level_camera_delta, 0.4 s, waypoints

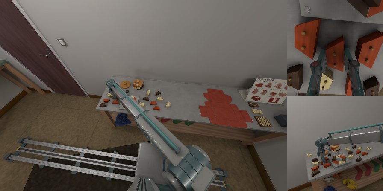R -313 880 636, 0 100 0, 0 0 -100, 32. Base. Camera 899, 0 80 60, 100 0 0

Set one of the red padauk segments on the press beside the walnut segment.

R520460490500522500468
